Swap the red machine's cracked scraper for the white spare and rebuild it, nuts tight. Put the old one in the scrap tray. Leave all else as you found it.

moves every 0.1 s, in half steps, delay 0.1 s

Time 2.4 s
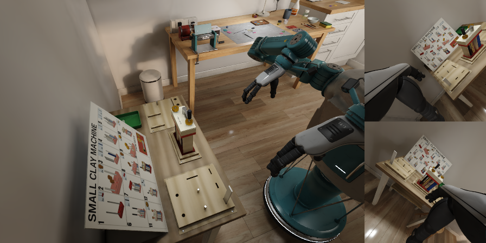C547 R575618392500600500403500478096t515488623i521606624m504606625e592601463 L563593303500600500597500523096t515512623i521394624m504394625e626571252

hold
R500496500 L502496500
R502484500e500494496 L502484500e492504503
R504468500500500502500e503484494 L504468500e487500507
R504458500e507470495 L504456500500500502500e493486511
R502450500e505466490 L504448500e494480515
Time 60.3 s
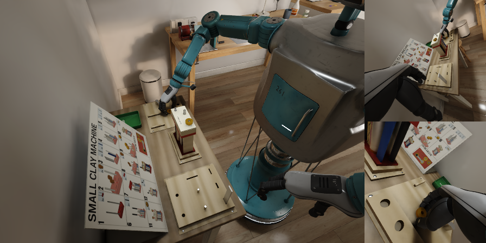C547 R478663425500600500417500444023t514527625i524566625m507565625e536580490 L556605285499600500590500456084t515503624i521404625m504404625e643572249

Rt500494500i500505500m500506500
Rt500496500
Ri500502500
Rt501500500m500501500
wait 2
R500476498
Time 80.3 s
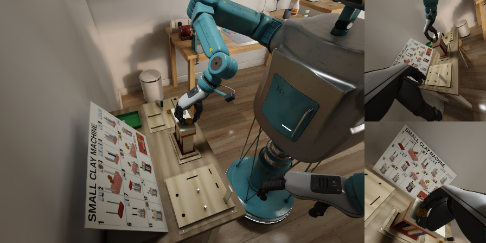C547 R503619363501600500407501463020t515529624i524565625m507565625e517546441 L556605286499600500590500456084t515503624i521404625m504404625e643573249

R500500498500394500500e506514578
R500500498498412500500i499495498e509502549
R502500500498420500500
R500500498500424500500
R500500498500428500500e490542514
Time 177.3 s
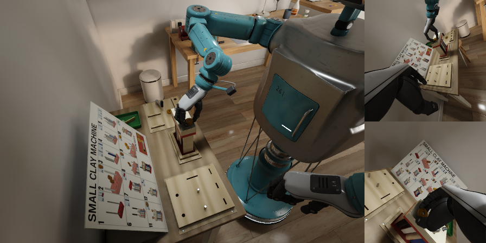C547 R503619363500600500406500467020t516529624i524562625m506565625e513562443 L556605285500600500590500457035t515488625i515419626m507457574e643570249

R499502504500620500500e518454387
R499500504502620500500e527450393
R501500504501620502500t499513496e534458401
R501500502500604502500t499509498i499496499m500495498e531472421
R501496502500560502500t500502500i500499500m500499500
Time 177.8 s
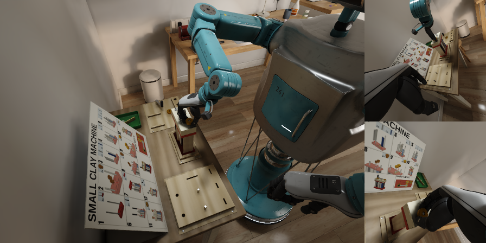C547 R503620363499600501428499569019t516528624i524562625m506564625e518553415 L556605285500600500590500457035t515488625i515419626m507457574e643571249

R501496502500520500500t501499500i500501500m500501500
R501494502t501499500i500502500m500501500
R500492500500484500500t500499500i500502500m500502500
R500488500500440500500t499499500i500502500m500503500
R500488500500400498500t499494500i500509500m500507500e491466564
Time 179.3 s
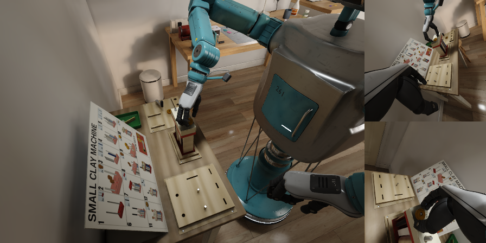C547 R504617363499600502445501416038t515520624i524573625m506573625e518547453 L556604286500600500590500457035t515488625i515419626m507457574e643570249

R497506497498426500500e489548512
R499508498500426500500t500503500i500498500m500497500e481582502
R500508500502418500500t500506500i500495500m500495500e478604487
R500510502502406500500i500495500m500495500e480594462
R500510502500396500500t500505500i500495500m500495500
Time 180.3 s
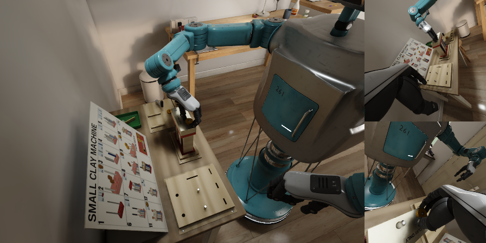C547 R503619363500600500579500439022t516526625i524564626m506564626e512574438 L556604285500600500590500457035t515488625i515419626m507457574e643570249

Rt500513496i499496498m500495497
R498502500501526502500t501516496i499495498m500494497e501490523
R500500500501574502500t500512497i499495498m500495498
R500500502500602502500
R500500502498600500500t501512497i498494498m499494498e515466577
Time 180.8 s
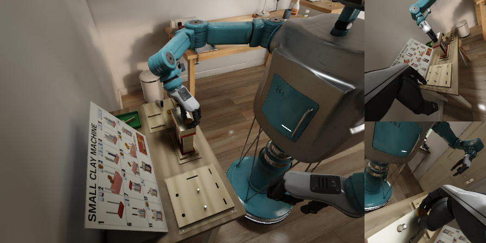C547 R503619363498600502562502422020t516528624i524563625m507564625e513572445 L556604286500600500590500457035t515488625i515419626m507457574e643570249

R498500500498594500500t502515496i498493498m499492497
R500500500498588501500
R500500500498582501500i499492498e510452517
R500500500498580500500
R500500502498582500500e503464486
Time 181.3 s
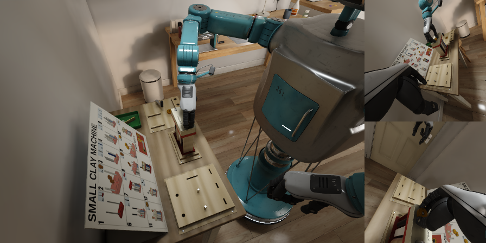C547 R503619363499600501483501402020t515529624i524563625m506564625e516562457 L556604286500600500590500457035t515488625i515419626m507457574e643570249

R500502502500586500500
R500502500500590500500
R498502500500602500500
R498502501500614502500e489490405
R498500501500620502500
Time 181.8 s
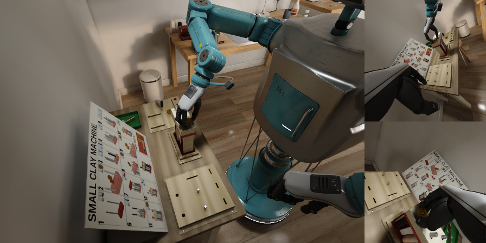C547 R503619363500600501416500445019t515529624i524563625m506564625e515556448 L556604286500600500590500457035t515488625i515419626m507457574e643570249

R498500501498620501500e501498389
R500502502500620502500e511490392
R500500502500620502500e520484396
R500500502500620502500e526484406
R500500502500608502500t502511497i499495498m500495498e529480421
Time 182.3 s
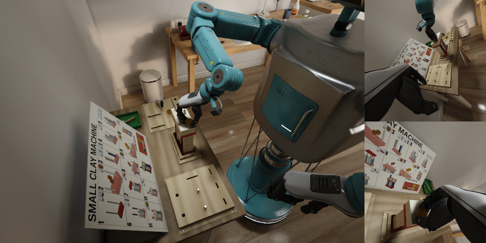C547 R503619363500600500413500550019t515529624i524563625m506563625e516554420 L556604285500600500590500457035t515488625i515419626m507457574e643570249

R500498502500566502500t500503499i500499499m500499499
R500496502t500499500i500501500m500501500
R500494502t500499500i500501500m500501500e502490499
R500492500500488500500t500499500i500502500m500502500e508476502
R500490498500446498500t500499500i500503500m500503500e505462524
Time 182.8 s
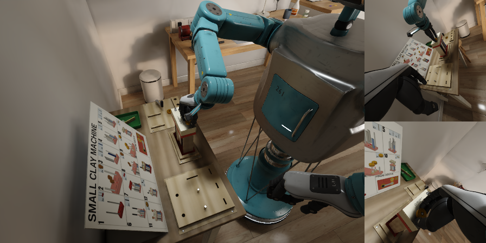C547 R503619363499600500449499586023t515526625i524564625m506564625e520551410 L556604286500600500590500456035t515488625i515419626m507457574e643570249

R500488500500404498500t500495499i500507500m500507500e493468556
R500490502500384500500t500494500i500508500m500507500e485478583
R500498502500380500500t500496500e486484595
R500500500500382498500
R502502500502382499500i499501500
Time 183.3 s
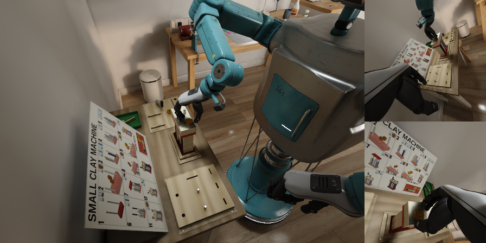C547 R503617363499600500403499522037t515521624i524572625m506572625e519543425 L556604286500600500590500457035t515488625i515419626m507457574e643570249

R500500500500382498500e496516612
R500500500500384498500
R500498500500398498500e507514576
R498500500500414498500
R498500500500422498500
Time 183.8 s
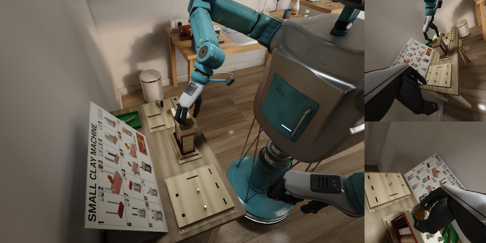C547 R504617363499600502432501426038t515520624i523573625m506573625e518547451 L556604286500600500590500457035t515488625i515419626m507457574e643570249

R498504500498424500500
R498506500498426500500e489550514
R498506500500428500500t500502500i500499500m500499500e483576504
R498508500502418500500t500505500i500496500m500496500e480602491
R500510500502406500500t500505500e480598464
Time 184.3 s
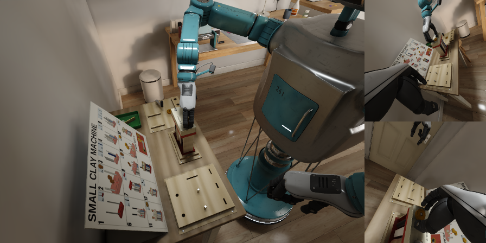C547 R503618363499600501495501400037t515521624i523573625m506573625e516558456 L556604286500600500590500457035t515488625i515419626m507457574e643570249

R500510500500398498500t500505500i500496500m500496500
R500504498500388500500t500504500i500496500m500496500
R500500498500404500500t500504500i500496500m500496500
R500500500500448500500t500504500i500496500m500496500
R500500500t499500500i500496500m500496500
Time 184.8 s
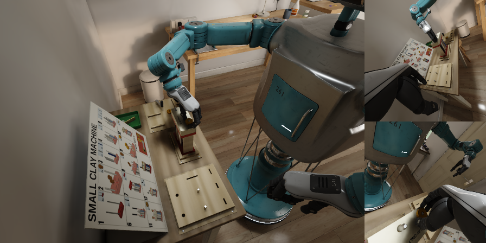C547 R503619363500600500575500434025t516526625i523567625m506566625e512574440 L556604285500600500590500457035t515488625i515419626m507457574e643570249

Ri500496500m500496500
R500500500501500502500t500506498i500499499m500498499
R498500500501516502500t501516496i499496499m500496498
R498500500500546502500t502524492i499492497m500492496e504488546
R500500500500570502500t502527491i498489497m500489496
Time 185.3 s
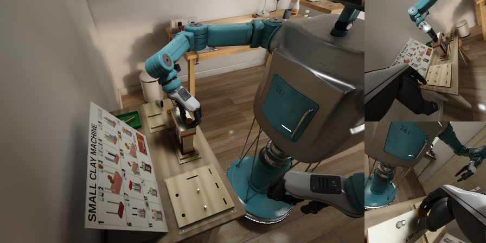C547 R503619363499600501577501436022t516528624i524565625m506564625e512574439 L556604285500600500590500457035t515488625i515419626m507457574e643570249

R502500500500580500500t502525491m500489495
R500500500498582500500t502525491i498488496m499488495
R500500500498582500500e512470552
R500500500498582500500
R500500498500582500500
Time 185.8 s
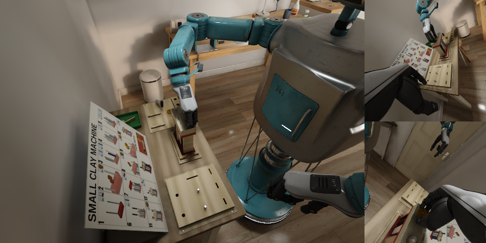C547 R503619363499600501517501401019t516530624i524564625m506564625e514569455 L556604286500600500590500457035t515488625i515419626m507457574e643570249

R500500500500582500500
R500500500498582500500
R500500500498582501500
R500500500498582501500
R498500500498582500500e491488451
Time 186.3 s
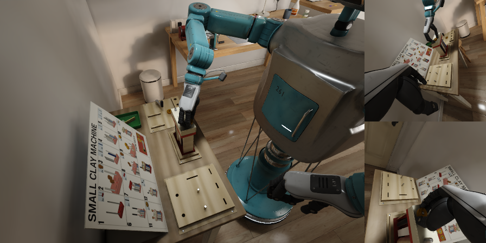C547 R503619363499600501445500416019t516530624i524564625m505564625e515562456 L556604286500600500590500457035t515488625i515419626m507457574e643570249

R498500500500582500500
R498500500500582502500
R498500500498584501500
R498500500498582500500e498496421
R498500500500582500500
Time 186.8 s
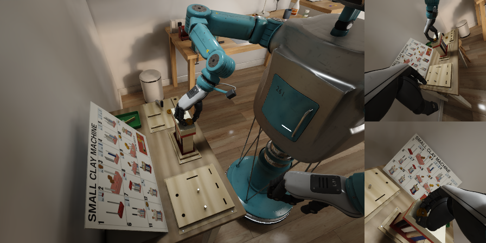C547 R503619363499600500403499476019t515530624i524564625m505564625e513560440 L556604286500600500590500457035t515488625i515419626m507457574e643570249

R500500500500582500500e508486422
R500502500500582502500e516466424
R500502502500582502500e519468426
R500500502500582500500e521472435
R500500502500580500500e523478438
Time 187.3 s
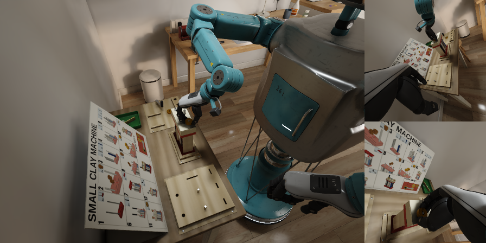C547 R503620363499600500413499549019t514530624i524564625m505564625e516555420 L556605285500600500590500457035t515488625i515419626m507457574e643570249

R500500502500580502500t507524491e524478440
R500502502500582502500e525482446
R500500502500582500500e521492454
R500500502500566500500t510524492
R500500502500534500500
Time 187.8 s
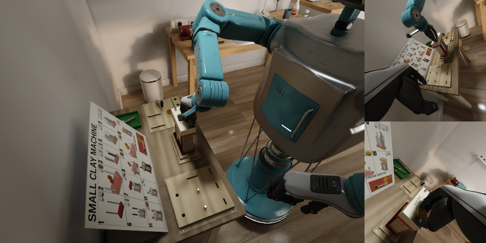C547 R503620363499600501470499595018t511530624i524563625m505564625e522550405 L556604285500600500590500457035t515488625i515419626m507457574e643570249

R500500500500500500500
Rt512525491
hold
Rt513525491
hold
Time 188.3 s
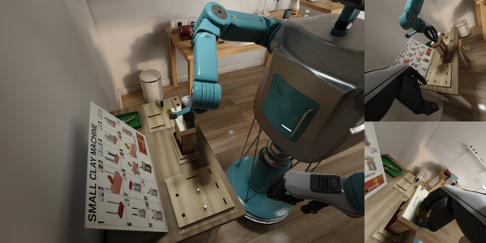C547 R503620363499600501480499598018t511530624i524563625m505564625e523551404 L556604286500600500590500457035t515488625i515419626m507457574e643570249

hold
Rt512524492
Rt506512497i499495499m500494498
Rt499500500i500501500m500500501
Rt499499500m500501500
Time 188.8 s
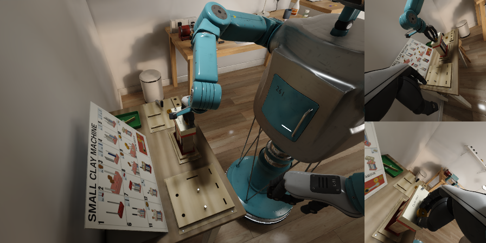C547 R503620363499600501480499598019t513529624i524563625m506564625e522551404 L556604286500600500590500457035t515488625i515419626m507457574e643570249

Rt500499500i500502500m500501500
Rt501498500i500502500m500502499
Rt501497500i500503500m500503500
Rt502494500i499506500m500505500
Rt503496500
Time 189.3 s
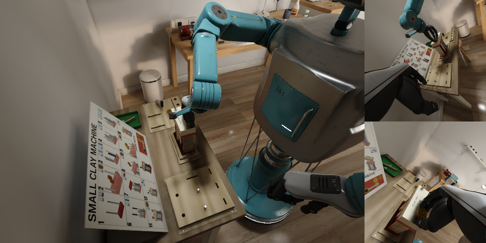C547 R503620363499600501481499598026t512526624i525566625m506567625e522551404 L556604286500600500590500457035t515488625i515419626m507457574e643570249

Ri499503500m501503500
Rt502500500m501501500
R500486502t501499500i500501500m501501500e502488500
R499466504m500501500e511466505
R493452521500488500500t500498500i500502500m500502500e507452522
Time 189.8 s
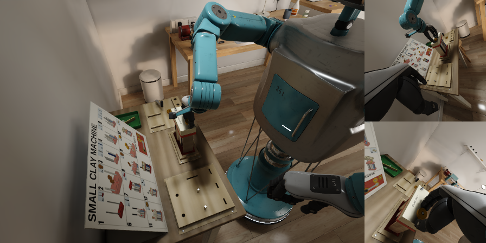C547 R503619363499600501481499598034t515522624i524571625m507571625e523550404 L556604286500600500590500457035t515488625i515419626m507457574e643570249

R482454543500468500500t500499500i500501500m500501500e499446557
R469464573500448500500t500499500m500501500e490446596
R460486600500432498500i500501500m500501500e484460630
R455504611500422498500t500499500e487474651
R456518609500418500500e495494659
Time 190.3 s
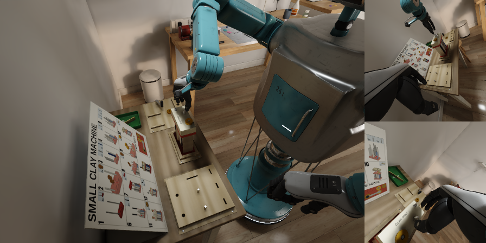C547 R497609378499600500448499585037t515521624i524573625m507573625e522538423 L556604285500600500590500457035t515488625i515419626m507457574e643570249

R461538596500418500500m500501500e501520652
R468566583500420498500t500499500e500564648
R470586573500420498500i500501500e506602649
R471594571500420500500e525616648
R470594573500420502500t501499500e548608635 Le500500502
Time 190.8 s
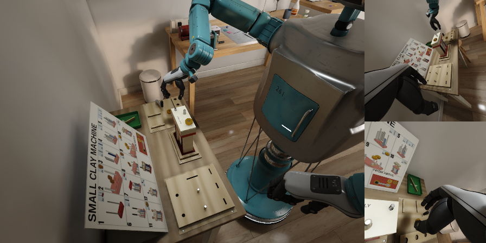C547 R487622402500600500403500526039t515520624i524574625m507574625e521549464 L556605285500600500590500457035t515488625i515419626m507457574e643570249

R470596573500420500500m500501500e562594613
R471594569500422500500e560572584
R473592563500426500500t500499500e547554554
R476576548500446502500e525530526
R485560527500474502500
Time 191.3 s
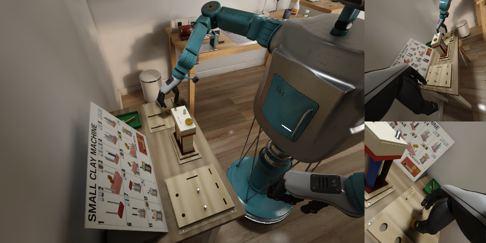C547 R480647420501600500411501455041t515519624i524575625m507575626e535571490 L556604286500600500590500457035t515488625i515419626m507457574e643570249

R494538509
hold
hold
hold
hold
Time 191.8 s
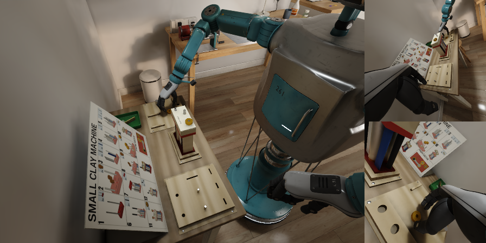C547 R478656424500600500416500445041t515519624i524575625m507575626e535574490 L556604286500600500590500457035t515488625i515419626m507457574e643570249

hold
R500502500m500499499
R500514500t500503500m500498499
R500526500t500507499i500498500m500496499
R500530498t500504500i500496500m500496500
R499526498t500503500m500496500
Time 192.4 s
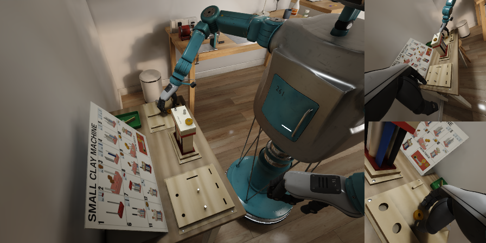C547 R478660424500600500416500445035t515523624i524574625m507572625e534575490 L556604286500600500590500457035t515488625i515419626m507457574e643570249

R500516500t500502501i500496501m500496501
Rt500503501i500496501m500496501
Rt500503500i500495500m500496500
R500500500t500505500i500493500m500495500
Rt500505500i500493500m500495500
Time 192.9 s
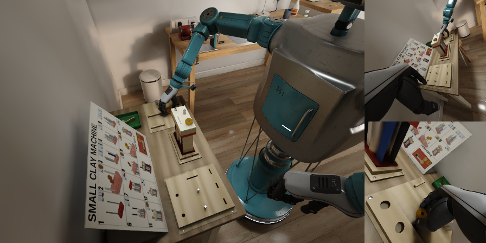C547 R478663424500600500416500445026t516526625i524567626m507566625e533576489 L556604286500600500590500457035t515488625i515419626m507457574e643570249

Rt499500500i500494500m500499500
Rt500505499i500498499m500498499
Rt501512497i499497498m500496498
R500498500t502518495i499494497m499493497
R500478498
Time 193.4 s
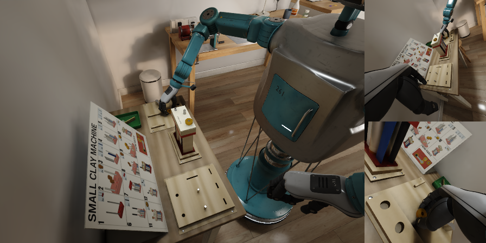C547 R478663424500600500416500445021t515528624i524564625m507564625e533576489 L556604286500600500590500457035t515488625i515419626m507457574e643570249

R501456494500494500500t502516495i499491498m499492497
R506442485500472500500m500492497
R508436475500450500500e505474505
R510436467500438500500e500478500
R511440463500434500500e490492489
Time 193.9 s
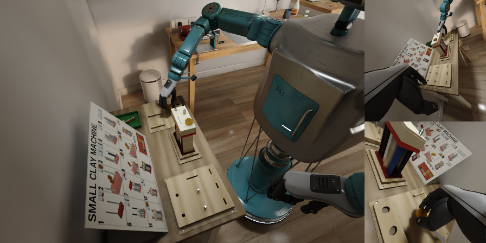C547 R480650420500600500432500426020t515529624i524563626m506564625e535572490 L556604286500600500590500457035t515488625i515419626m507457574e643570249

R512440460500430500500
R512438456498424500500
R513436452498420500500
R515434452500418500500
R515434454500420500500
